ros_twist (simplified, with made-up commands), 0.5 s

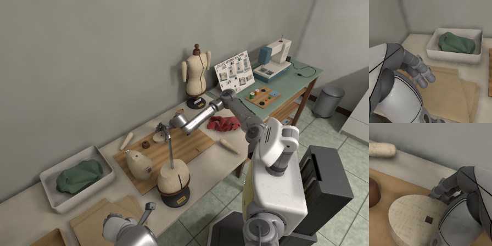R 672 -383 31, 23 23 -95, 78 -63 4, 83, tips 11 2 134, 24 101 136, 7 101 135, -11 97 132. L 522 299 363, 0 -42 -91, -100 -1 0, 61, tips 12 -13 134, 25 -89 135, 7 -89 136, -11 -44 71. Base. Camera 260 516 1063, 19 -70 -69, -97 -24 -3

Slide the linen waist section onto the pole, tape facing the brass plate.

right_twist: {linear: {x: -0.002, y: 0.004, z: 0.102}, angular: {x: 0.00, y: 0.00, z: 0.06}}
right_gripper: {position: 0.068}
right_thumb: {thumb_x: 0.000, thumb_y: 0.000, thumb_z: 0.000}
right_index: {index_x: 0.000, index_y: 0.000, index_z: 0.000}
right_middle: {middle_x: 0.000, middle_y: 0.000, middle_z: 0.000}
right_ring: {ring_x: 0.000, ring_y: 0.000, ring_z: 0.000}
left_twist: {linear: {x: 0.000, y: -0.001, z: 0.000}, angular: {x: 0.00, y: 0.00, z: 0.00}}
left_gripper: {position: 0.061}
left_thumb: {thumb_x: 0.000, thumb_y: 0.000, thumb_z: 0.000}
left_index: {index_x: 0.000, index_y: 0.000, index_z: 0.000}
left_middle: {middle_x: 0.000, middle_y: 0.000, middle_z: 0.000}
left_ring: {ring_x: 0.000, ring_y: 0.000, ring_z: 0.000}
cmd_vel: {linear: {x: 0.000, y: 0.000}, angular: {z: 0.000}}
